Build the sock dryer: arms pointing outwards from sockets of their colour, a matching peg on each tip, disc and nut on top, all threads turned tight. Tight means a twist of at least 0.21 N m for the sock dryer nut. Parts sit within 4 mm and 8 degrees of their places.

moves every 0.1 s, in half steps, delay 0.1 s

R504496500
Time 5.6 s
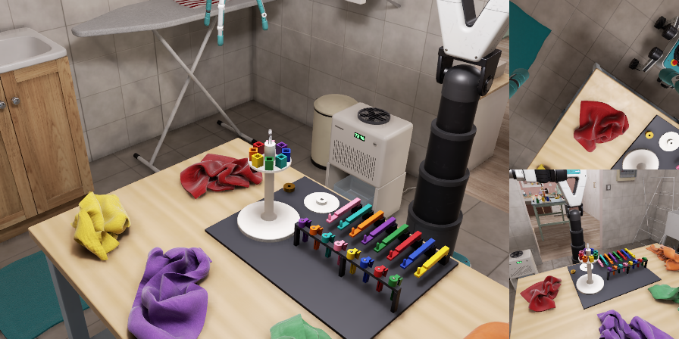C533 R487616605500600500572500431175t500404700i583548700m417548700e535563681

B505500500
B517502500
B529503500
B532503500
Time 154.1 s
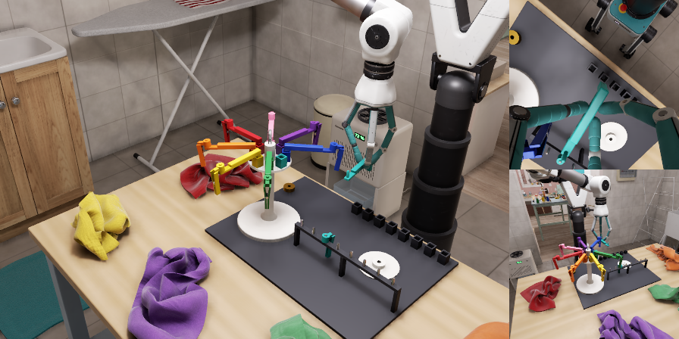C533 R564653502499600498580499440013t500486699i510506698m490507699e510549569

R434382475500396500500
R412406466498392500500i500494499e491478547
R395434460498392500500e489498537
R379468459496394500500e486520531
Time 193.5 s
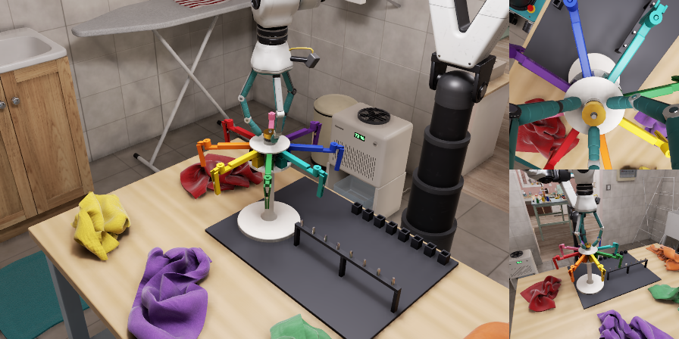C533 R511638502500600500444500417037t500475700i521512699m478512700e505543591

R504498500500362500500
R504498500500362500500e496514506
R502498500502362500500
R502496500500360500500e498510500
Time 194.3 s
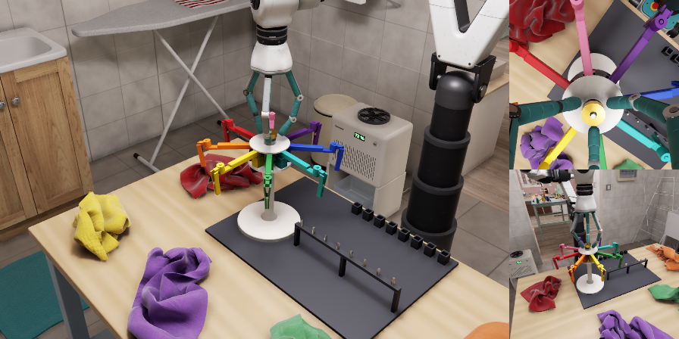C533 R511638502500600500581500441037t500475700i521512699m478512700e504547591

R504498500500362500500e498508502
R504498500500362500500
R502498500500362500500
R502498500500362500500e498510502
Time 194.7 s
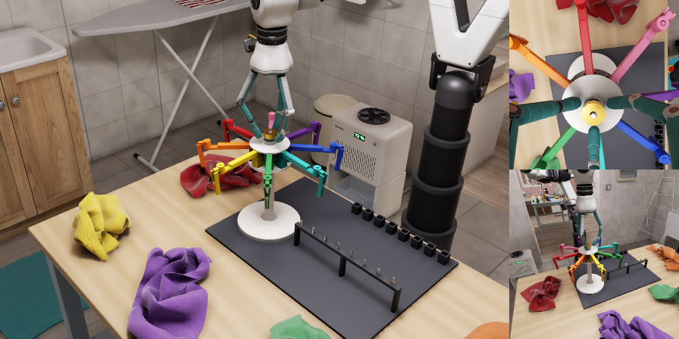C533 R511638502500600500598500518037t500475700i521512699m478512700e504548592

R502498500500362500500
R504496500500362500500
R504496500500366500500e498510504
R504498500500384500500
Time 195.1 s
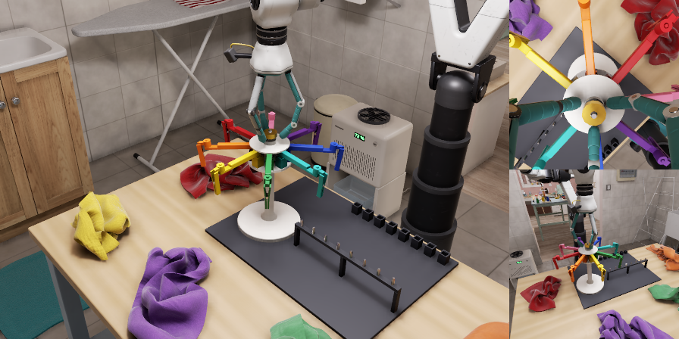C533 R511638502500600500545500589037t500475700i521512699m478512700e503551592

R504498500498408500500
R504498500498442500500
hold
hold
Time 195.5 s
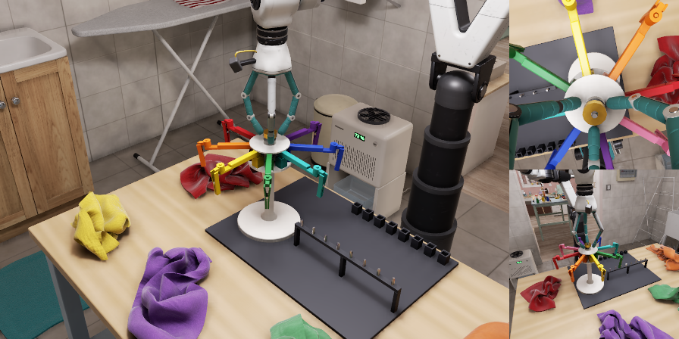C533 R511638502500600500499500600037t500475700i521512699m478512700e503552592

hold
hold
Rt500504500i499499501m503499500
Rt500506500i497498501m505498500
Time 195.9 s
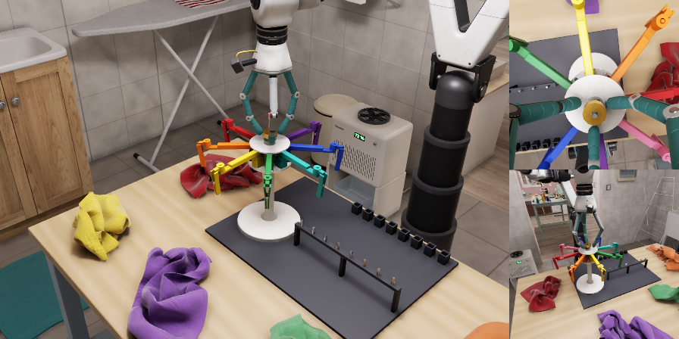C533 R511638502500600500495500600037t500475700i521512699m478512700e503552592

Rt500506499i496498500
Rt500504500i495497500m504497500
Rt500505498i494497498m505497498
Rt500509497i489494496m509494496
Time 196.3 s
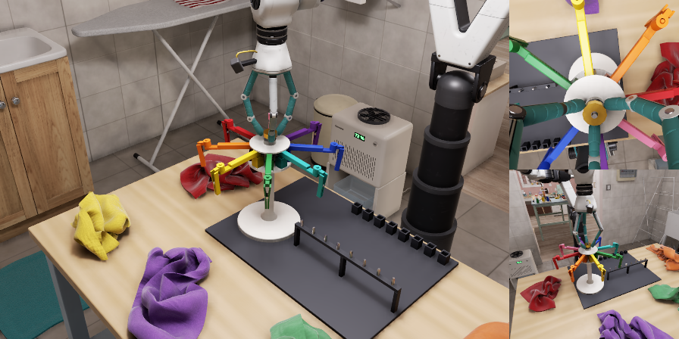C533 R511638502500600500495500600026t500481699i518510700m484510699e503552592

R504498500500504500500t500507498i492495497m507496498
R504496500500528500500t500507498i491495497m507496498
R504496500500558500500t500508498i490495497m508495498e500496502
R504498500502596500500m508494497
R504498500502622500500m507494497e502490498
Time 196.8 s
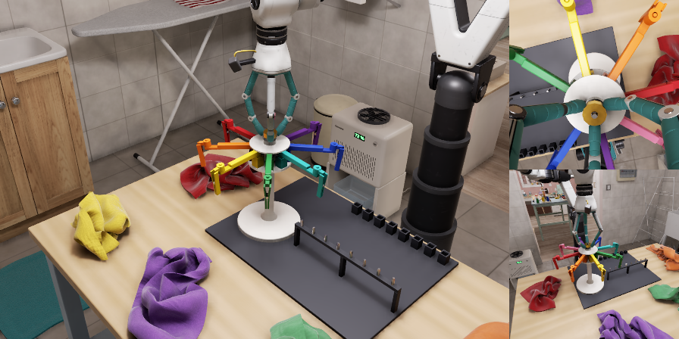C533 R511638502500600500515500599025t500482699i517509699m485510699e503551592

R504498500500638502500i490496497
R504498500500644502500e502490502
R504498500500646502500
R504498500500648500500e502488500
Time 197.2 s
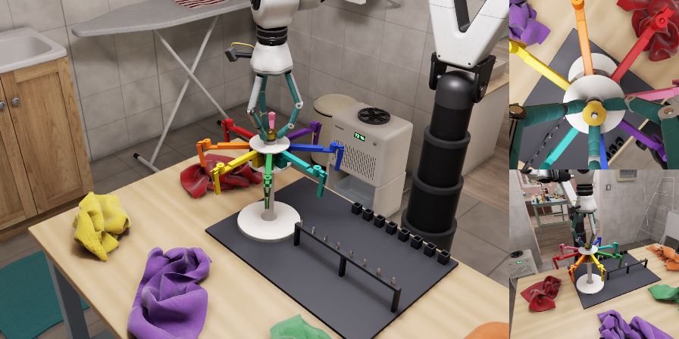C533 R511638502500600500581500558025t500482699i517509699m485509699e503549592

R504498500500648500500
R504498500500648500500
R504498500500648500500e502490500
R504498500500648500500
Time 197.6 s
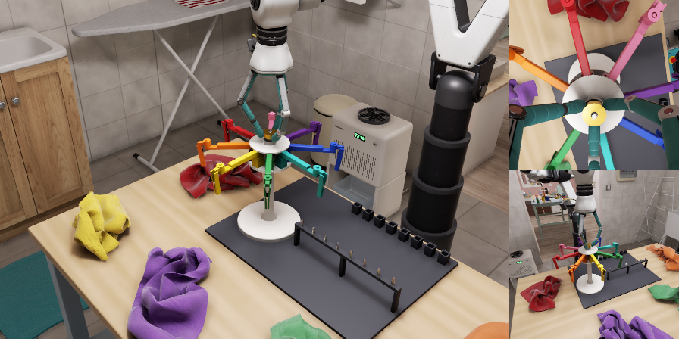C533 R511638502500600500597500475025t500482699i517509699m484509699e504548591

R506498500500648500500e504484498
R506498500500648500500
R504498500500648500500
R504498500500648500500e502490500
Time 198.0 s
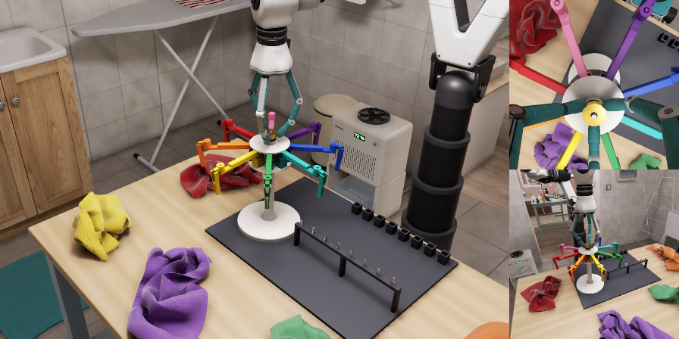C533 R511638502500600500543500410025t500482699i517510699m484509699e504545591

R504498500500648500500
R504498498500648500500e504484498
R504498500500646500500
R504498500500646502500
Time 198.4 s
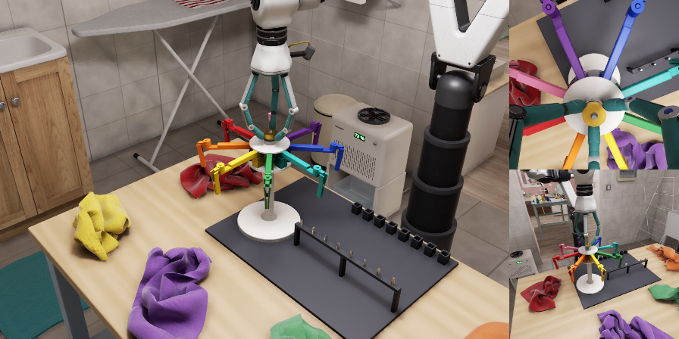C533 R511639502500600500469500405025t500482699i516510699m484509699e505543591

R504498500500648502500e504486498
R504498500500648500500
R504498500500648500500e506482496
R502498500500648500500
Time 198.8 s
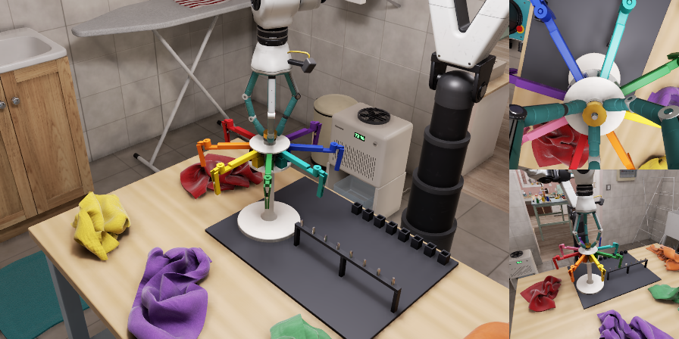C533 R511639502500600500408500462025t500483699i517510699m484510699e506541590

R504498500500648500500t500506498i492495497
R504498500500644502500e506482496
R504498500500624502500
R504496500500600502500t500507498i490495497
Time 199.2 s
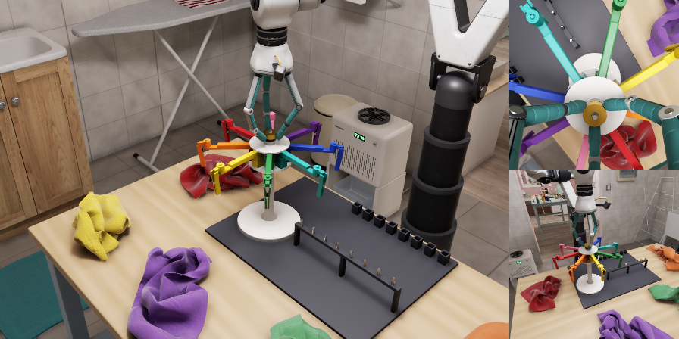C533 R511639502500600500416500554025t500482699i517509699m484510699e507537589

R504498500500562500500i489495497
R504498500500532500500t500508498
hold
hold
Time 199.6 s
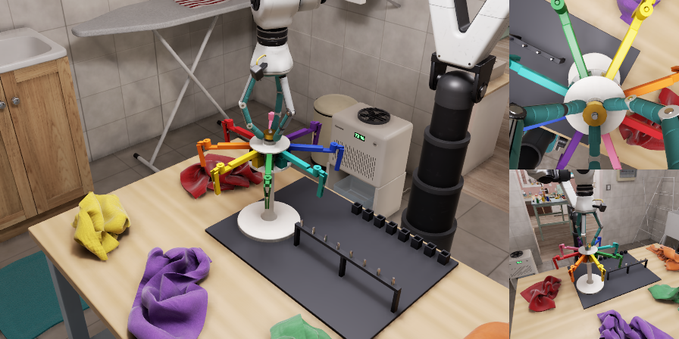C533 R511639502500600500440500580025t500482699i517509699m484510699e507536588

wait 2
Rt500504499i494498498m504497499
Rt500501500i500500501m500500501
Rt500499500i501500500m499500500
R504498500500494500500t500498500i501501500m498501500
R502498500500474500500t500498499i501501499m498501499
R502498500500446500500t500497500i502501500m497501500e498504504
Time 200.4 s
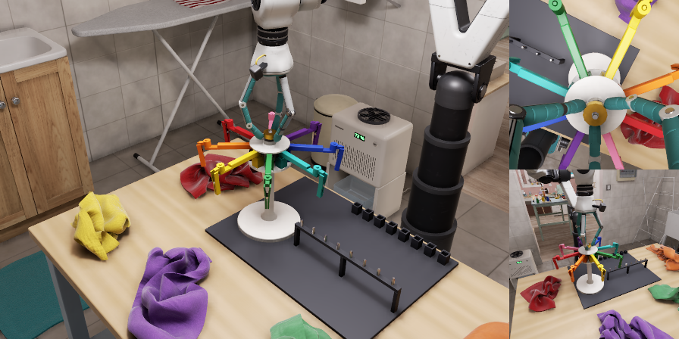C533 R511639502500600500439500579029t500481699i519511700m483511699e507536589

R502496500500414500500t500497500i503501500m498501500
R504496500500388500500t500496500i502501500m498501500
R504498500500372500500t500497500m498501500
R502498500500366500500e491522509
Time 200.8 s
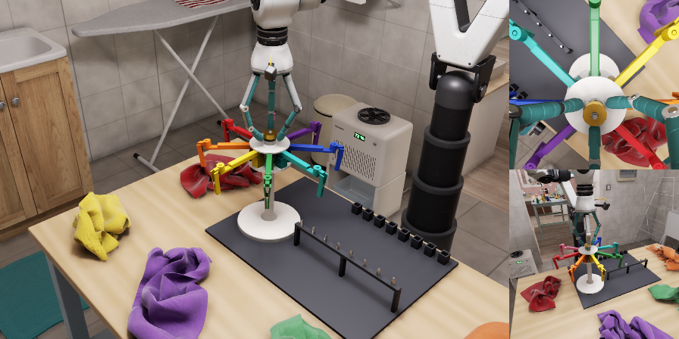C533 R512639502500600500408500539035t500476699i522512699m480512699e506538589

R502498500500364500500t500499501m498500501
R504498500500362500500e493518508
R504498500500362500500
R502498500500362500500e496514506
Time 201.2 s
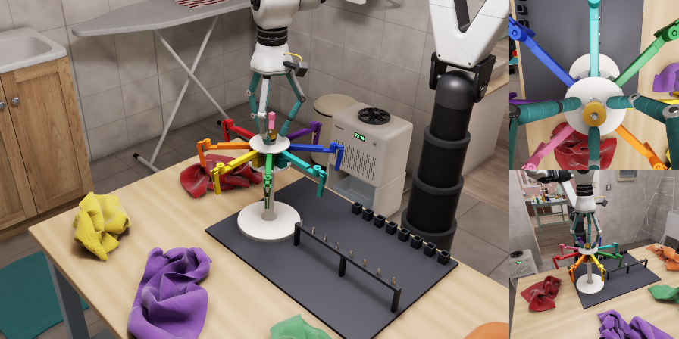C533 R511639502500600500408500461038t500475700i522512699m478512700e505541590

R502498500500362500500
R504496500500362500500
R504496500500362500500e496514504
R504498500500364500500
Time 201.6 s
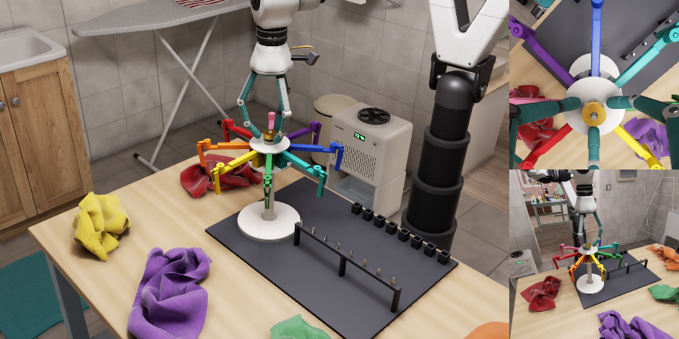C533 R511639502500600500456500410038t500475700i522512699m478512700e505543591

R502498500500364500500
R504498500500362500500e496516504
R502496500500362500500
R504498500500362500500e498510502
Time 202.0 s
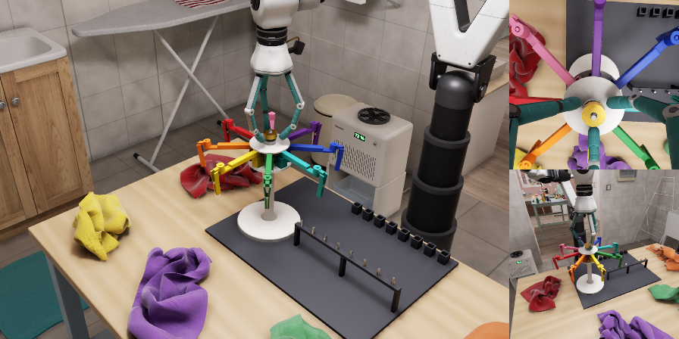C533 R511639502500600500535499406038t500475700i522512699m478512700e504546591

R504498500500362502500
R504498498500362502500
R504498500500362500500e498510500
R504498500500362500500
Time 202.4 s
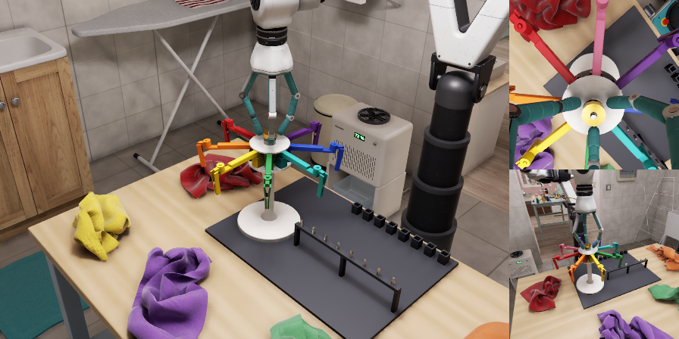C533 R511639502500600500596500470038t500475700i522512699m478512700e504548592

R504496500500362500500
R504498500500362500500e496516506
R502498500500364500500
R502498500500364500500e498508502
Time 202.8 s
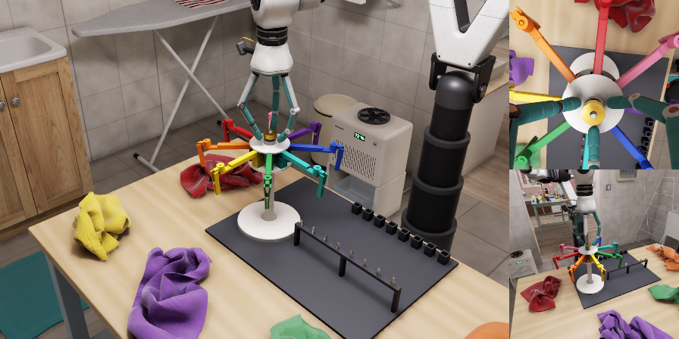C533 R512639502500600500592500540038t500475700i522512699m478512700e503550592

R504498500500364500500
R504496500500366500500
R504496500500384500500e498510506
R502498500500408500500
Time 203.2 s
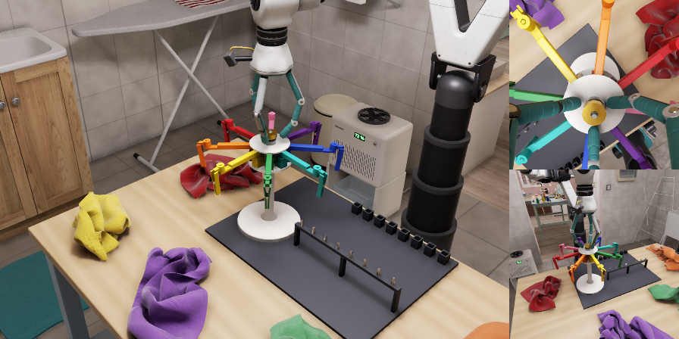C533 R511639502500600500535500594038t500475700i522512699m478512700e503551592

R502498500500444500500
hold
hold
hold
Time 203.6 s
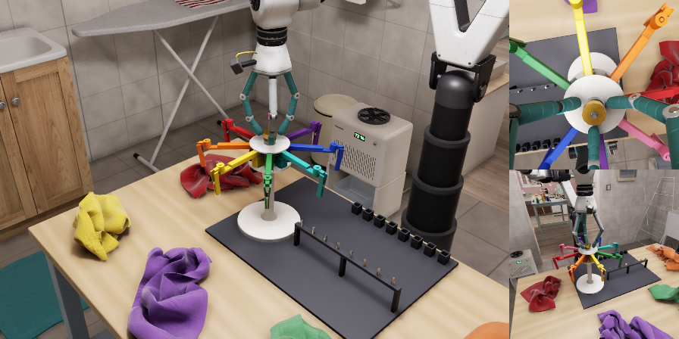C533 R511639502500600500495500600038t500475700i522512699m478512700e503552592

hold
Rt500503500i498499500m503499500
Rt500506500i496498500m505498500
Rm505497500
Rt500504500i496498500m504497500
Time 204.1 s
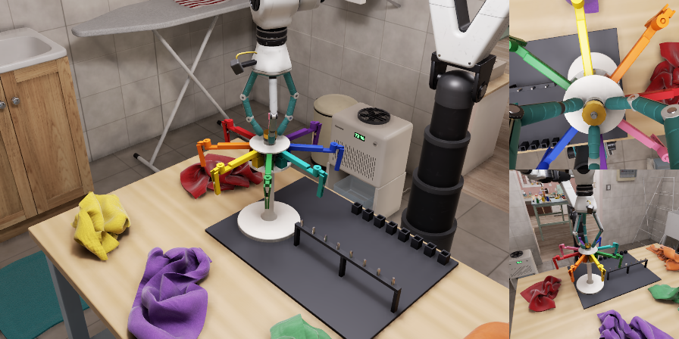C533 R511639502500600500494500600029t500479700i518510699m482511700e503552592

Rt500503499i497499499m503498499
Rt500507497i492496497m508496497
R504498500500504500500t500512496i487493495m513493495
R504498500500528502500i487493495m513493495
R504496500500558502500i487492496m513492495e502492500
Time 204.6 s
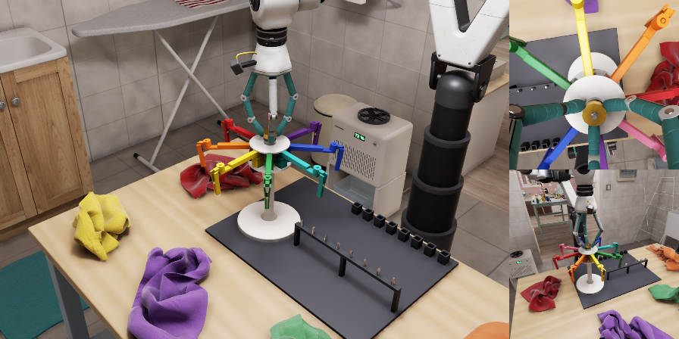C533 R511639502500600500496500600024t500481699i516509698m485509699e503552592

R504496500500594502500
R504496500500622500500i486494495m512491495
R504496500500638500500i486495495e500494504
R504498500500644500500
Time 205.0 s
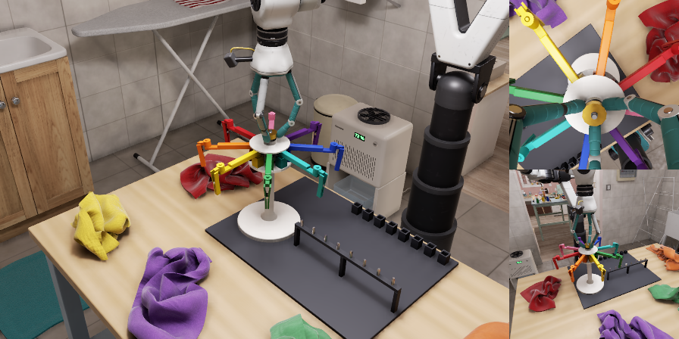C533 R511639502500600500549500587024t500482699i517508699m485510699e503551592

R504498500500646502500e502488502
R504498500500648502500
R504496500500648500500e502490502
R504498500500648500500m512490495
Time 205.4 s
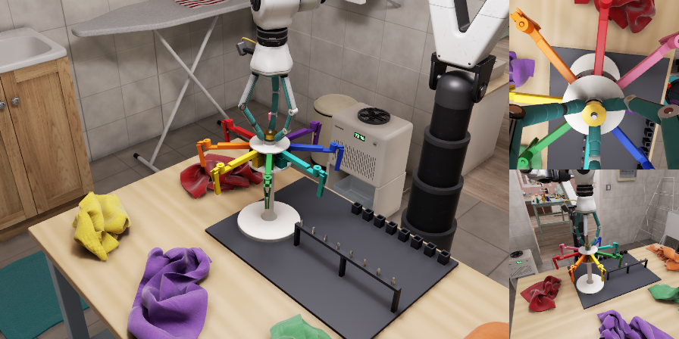C533 R511639502500600500598500519024t500481699i516508698m485509699e503549592

R504498500500648500500e502488500
R504498500500648502500i486496496
R504498500500648500500e504484500
R504498500500648500500
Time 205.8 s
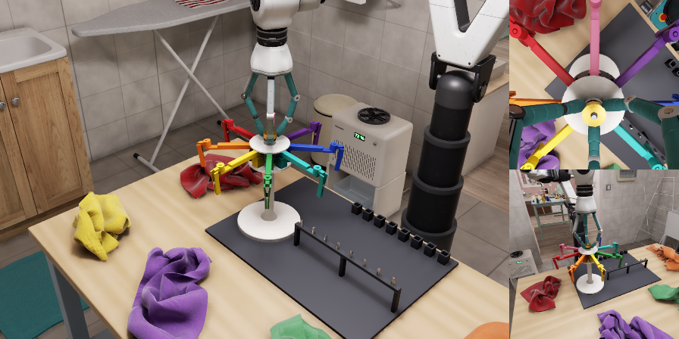C533 R511639502500600500571500429024t500481699i516509698m484509699e504547591

R504496500500648500500
R504498500500648500500e502490498
R504498500500646500500
R504496500500646500500
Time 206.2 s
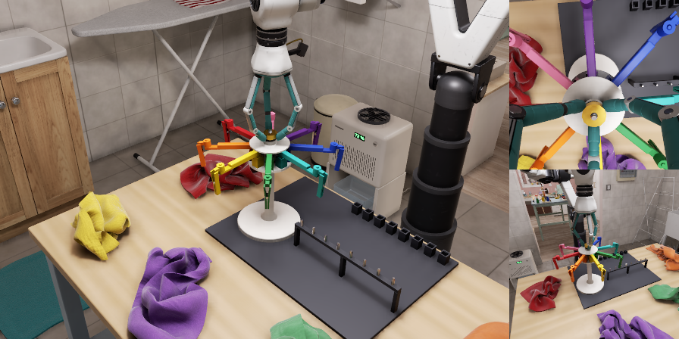C533 R511639502500600500502500400024t500482699i515509698m484509699e504545591

R504498500500648502500e504486496
R504498500500648502500
R504498500500648500500
R504498500500648500500e504486498
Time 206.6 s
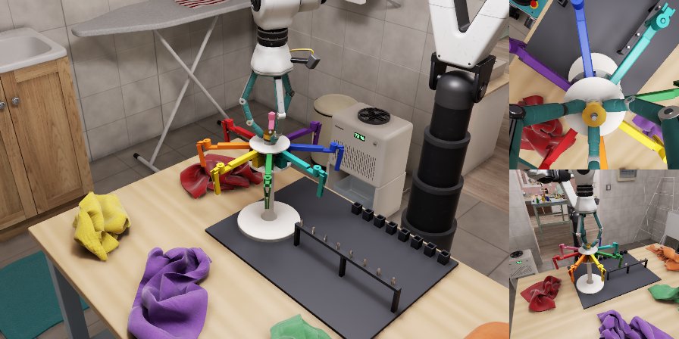C533 R511639502500600500425500433024t500482699i515509698m484509699e505542590

R504498500500648500500
R504498500500648502500e506480496
R504498500500646502500
R504496500500642500500e506482496
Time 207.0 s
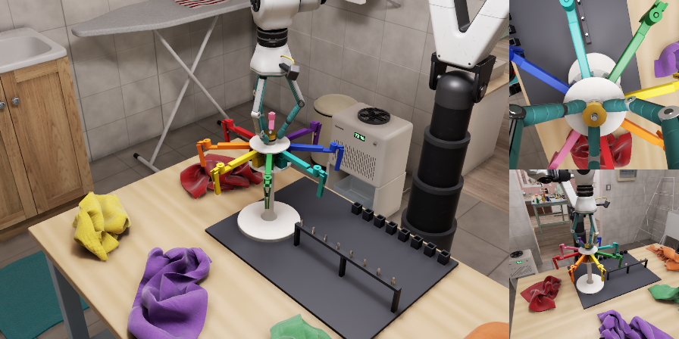C533 R511639502500600500403500525024t500482699i516510698m484509699e506539589

R504498500500626500500
R504498500500602500500
R504498502500564500500
hold
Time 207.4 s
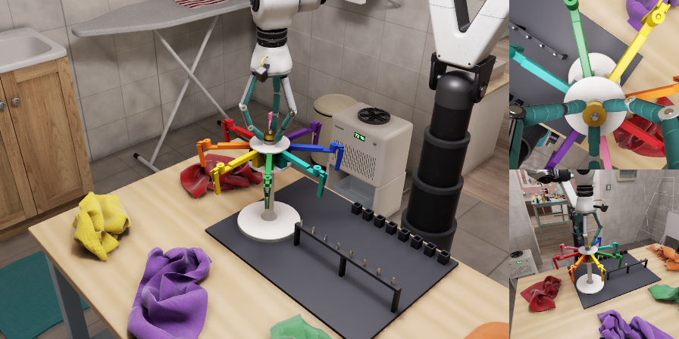C533 R511639502500600500434500575024t500482699i516510699m484509699e507537589

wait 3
Rt500508498i490496497m509492497
Rt500503499i496499499m503497499
Rt500499500i501500500m499500500
R504498500500494502500t500499500i501501500m499501500
